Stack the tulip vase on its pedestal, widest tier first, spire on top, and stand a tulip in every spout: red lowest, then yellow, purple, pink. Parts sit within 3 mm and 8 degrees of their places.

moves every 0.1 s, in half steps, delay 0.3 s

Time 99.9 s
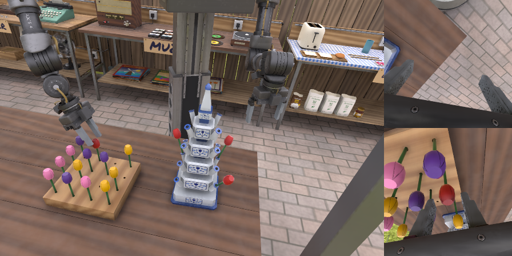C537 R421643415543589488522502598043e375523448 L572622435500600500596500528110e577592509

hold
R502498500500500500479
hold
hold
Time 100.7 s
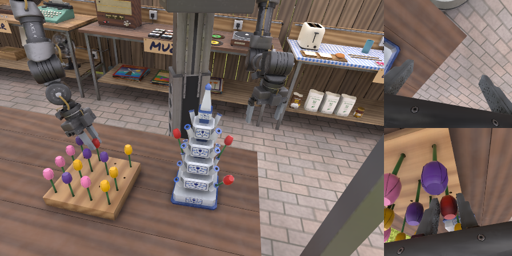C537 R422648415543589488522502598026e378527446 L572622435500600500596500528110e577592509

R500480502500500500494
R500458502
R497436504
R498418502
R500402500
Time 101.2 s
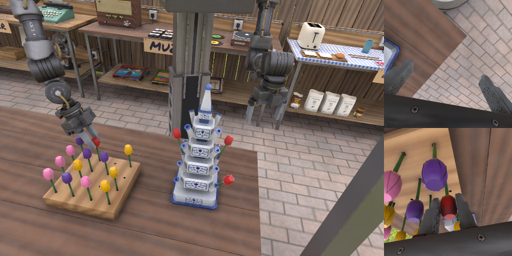C537 R421646415543589488522502598026e377527446 L572623435500600500596500528110e577592509

R504392499500500498500
R515390492503502496500
R531396482503504494500
R553428463505506491500
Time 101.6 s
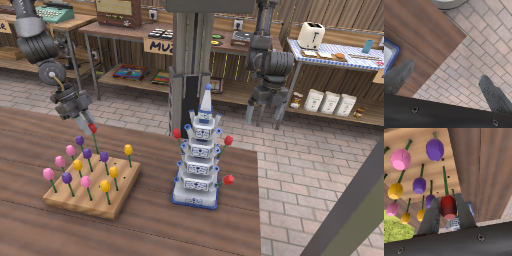C537 R421629415543589488522503597026e371516452 L572622435500600500596500528110e577592509

R574462445508508489500
R587500435510510487500e542524427
R590522431510512487500
R594532432512514487500
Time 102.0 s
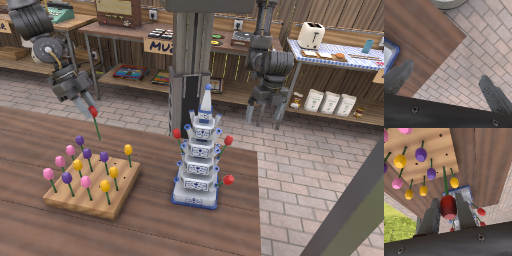C537 R428611410547587488525500597026e367509458 L572622436500600500596500528110e577592509

R591532437516514488500
R593524438520514488500
R595516438524516489500
R595506438527518492500e582528430
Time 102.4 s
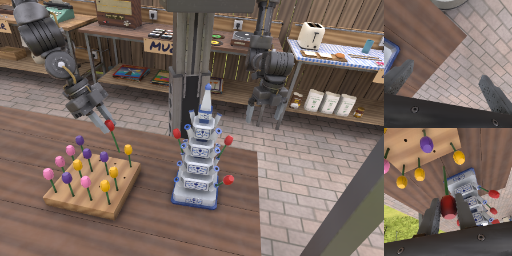C537 R446615397553584491533489594026e377515443 L572623435500600500596500528110e577592509

R595496436528520490500e583522434
R594488432526522489500
R591490435522522489500
R583508451515520490500
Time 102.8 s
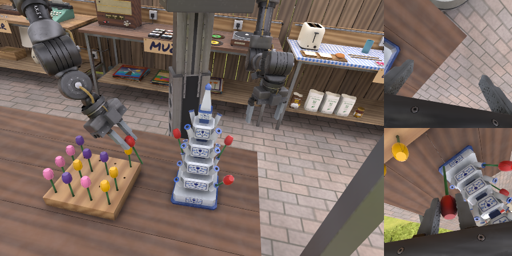C537 R464618384559581499541471586026e391522428 L572623435500600500596500528110e577592509

R571528469511516491500
R546534488
R524530501
R509520505
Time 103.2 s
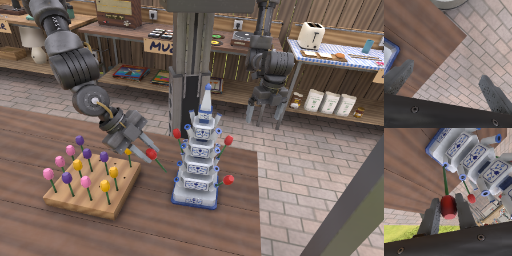C537 R481618373565576501550456575026e407527418 L572622435500600500596500528110e577592509

R503512506
R502504502
hold
hold
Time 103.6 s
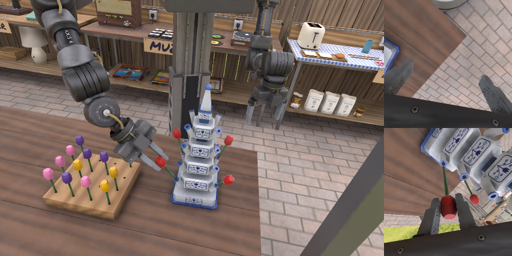C537 R486623372566575501551455573026e413533417 L572622435500600500596500528110e577592509

hold
hold
R500502502500500498500
R502504502
R503508504
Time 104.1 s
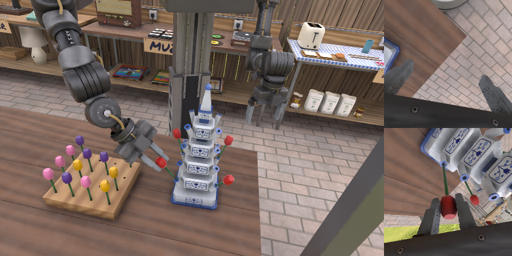C537 R486624372566575500551455573026e414534417 L572623435500600500596500528110e577592509

R505510505
R505512505
R504512503
R504508503
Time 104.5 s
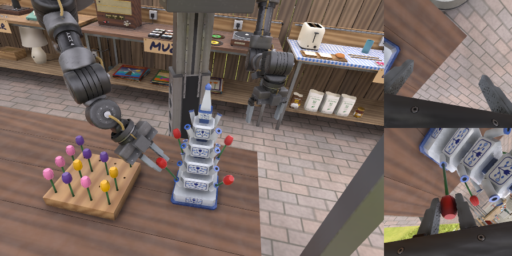C537 R487625373567575501551454573026e414534417 L572622435500600500596500528110e577592509

hold
hold
hold
hold
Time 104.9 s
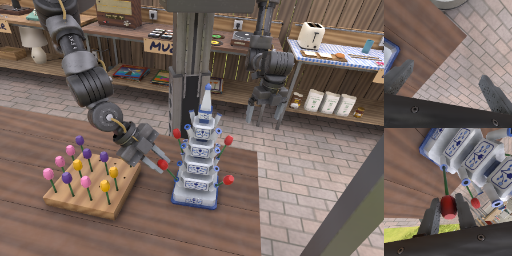C537 R488627373567575501551454573026e415536418 L572622435500600500596500528110e577592509

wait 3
R506510503
R511522508
R515530510
R513530510
R509522507
R507516507502500500517
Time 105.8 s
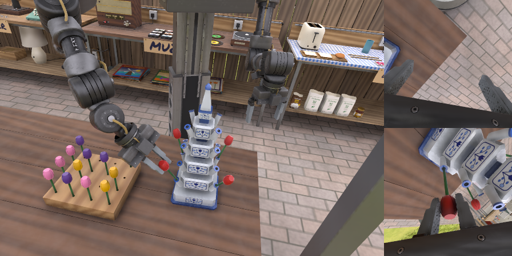C537 R489629374567575501551454573026e416537418 L572622435500600500596500528110e577592509

R503508504
hold
hold
R498496500
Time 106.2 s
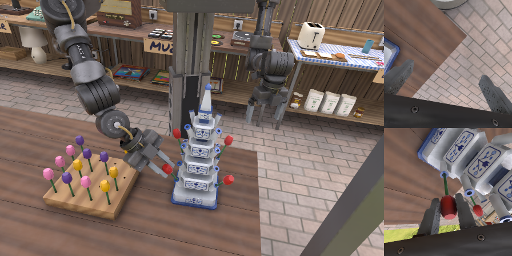C537 R491633375567575501551454573026e419541418 L572622435500600500596500528110e577592509

R486480496
R473462494498500502500
R449452505493498505500e441452506
R430456523489496511500
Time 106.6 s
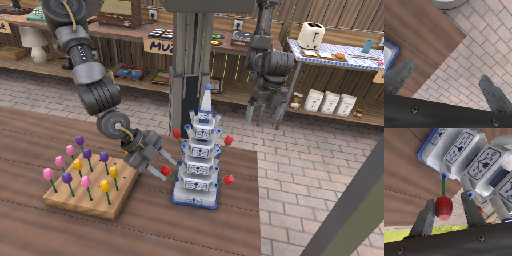C537 R491634376567575501551454573043e419541418 L572622435500600500596500528110e577592509

R419482548482494516500
R420508568475492521500
R423522581473490521500
R426518583473490521500
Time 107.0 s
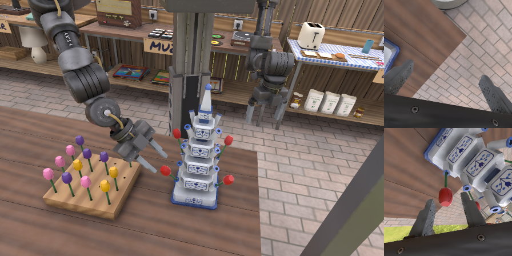C537 R482626377564577499552459575043e409533420 L572623435500600500596500528110e577592509

R426512583475490519500e433478552
R428510583477490519500
R435516576481490520500
R445528567483492518500
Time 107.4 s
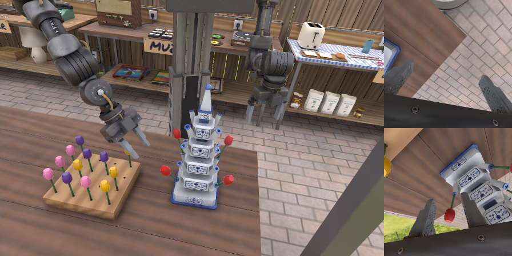C537 R467628391553584488551480583043e393529430 L572622435500600500596500528110e577592509

R464538544488496513500
R483542520
R497528504
hold
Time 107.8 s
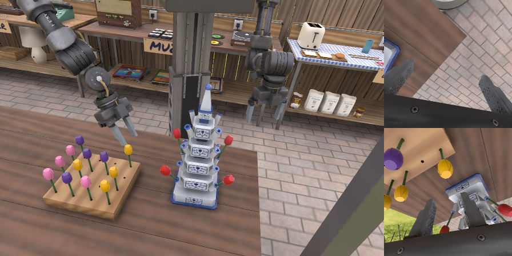C537 R454632407542588479547498588043e383526439 L572622436500600500596500528110e577592509

hold
R500500500
hold
hold
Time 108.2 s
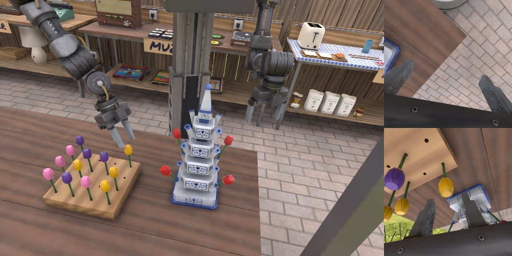C537 R452637409540589477547502588043e383529440 L572623435500600500596500528110e577592509

hold
R502524498
R502546498
R500554500
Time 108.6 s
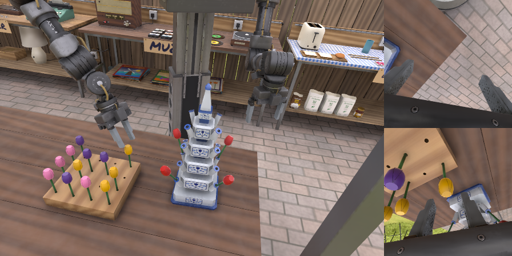C537 R452637409540589477547502588043e383529440 L572622435500600500596500528110e577592509

R500544498
R500526500
hold
R500500500
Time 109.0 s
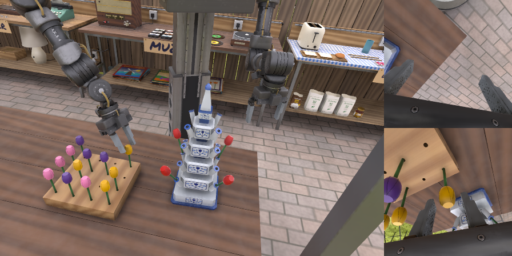C537 R452644409540589477547501588043e386534439 L572622435500600500596500528110e577592509

R500500500500500502479
hold
hold
hold
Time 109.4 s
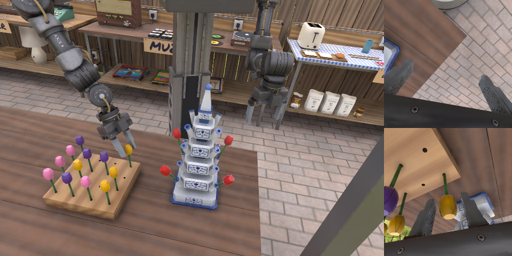C537 R452648409540589477547501588043e387536439 L572622435500600500596500528110e577592509

R500496500
R500478500
R500456502500500500495e484468500
R498428502e473450504
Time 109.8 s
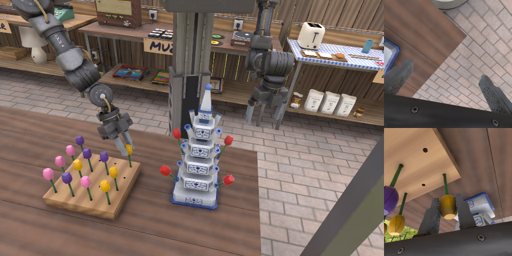C537 R452648409540589477547502588025e387536439 L572622435500600500596500528110e577592509

R499410504e466444512
R501394506502498500500e461436517
R507386509e465436518
R519384513504496501500
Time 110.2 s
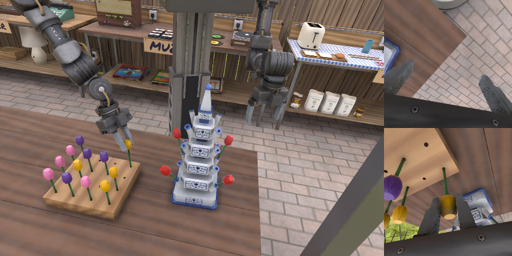C537 R452640409540589477547502588025e384531439 L572622435500600500596500528110e577592509

R535390523508496503500
R562418534513492508500
R585450546517490510500
R605478548517486512500e592512403
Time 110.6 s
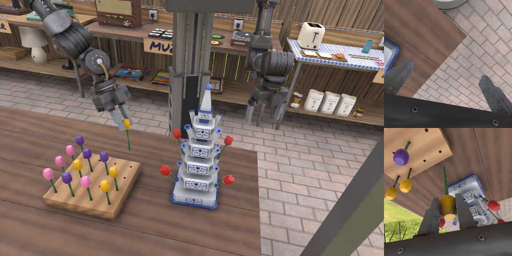C537 R453618411540589479546501589025e378519443 L572622435500600500596500528110e577592509

R611496547517486512500e617516395
R613502543512486514500e639514393
R616500542508486515500
R617496534504484515500
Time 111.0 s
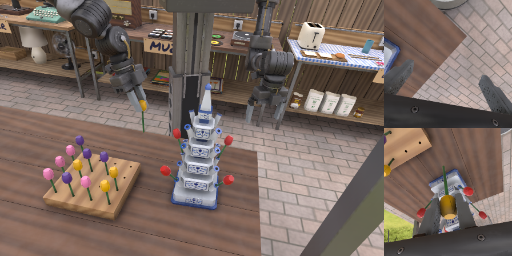C537 R468606419536593489540495591025e386517432 L572622436500600500596500528110e577592509

R618494526500484514500
R619490512492484515500
R619488502486484516500
R618484492480484515500e692470479
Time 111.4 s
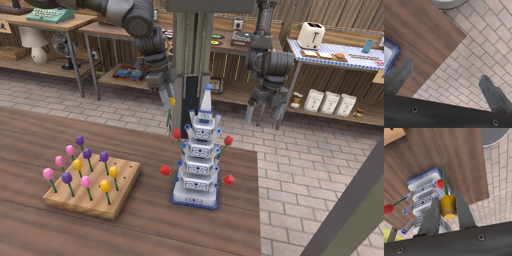C537 R493606427526597499530493595025e423520409 L572622435500600500596500528110e577592509

R617482487478484515500e690452497
R618478477472484514500e690432513
R613480471470486514500e681424532
R602492463468488514500e658448543
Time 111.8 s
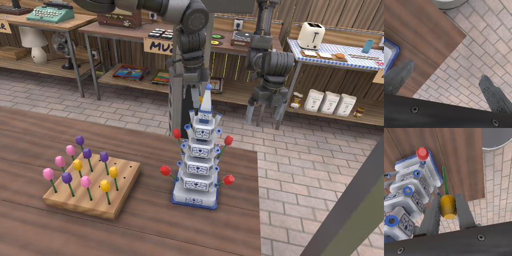C537 R513605426517598493521503598025e451517403 L572623435500600500596500528110e577592509

R582506460470488512500
R547522466479492507500
R513532476490496503500
R492528485
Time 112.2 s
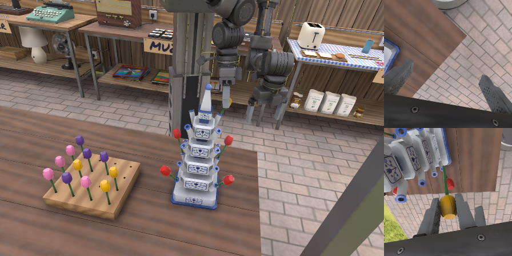C537 R535601420508597476510524597025e486504408 L572623435500600500596500528110e577592509

R491518493
hold
R500502502
hold
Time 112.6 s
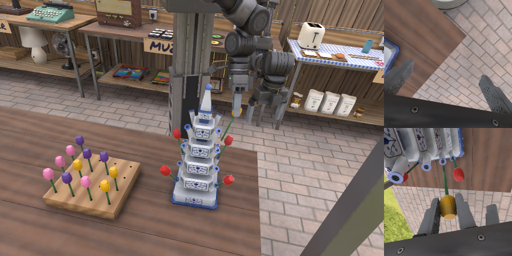C537 R541606415505594466506533594025e494508411 L572622435500600500596500528110e577592509

hold
hold
hold
hold
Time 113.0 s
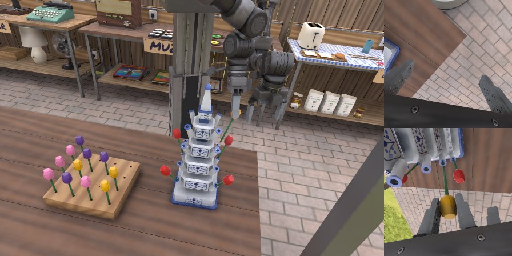C537 R541607415506594466506533594025e494508411 L572622435500600500596500528110e577592509

R498500500
hold
hold
hold
